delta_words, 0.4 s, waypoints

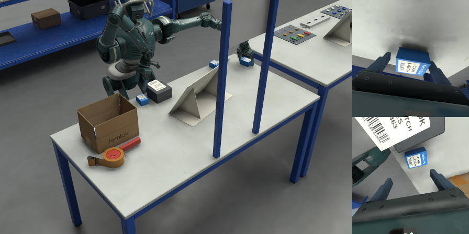R -227 1347 2121, -26 96 -14, 49 0 -87, 100. L 498 1445 2566, 22 95 22, -71 0 71, 100. Base. Camera 1468, 0 60 80, 100 1 0

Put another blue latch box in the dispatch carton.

R tipaway 0 L right 0 ccw 1 close 40 B500500500
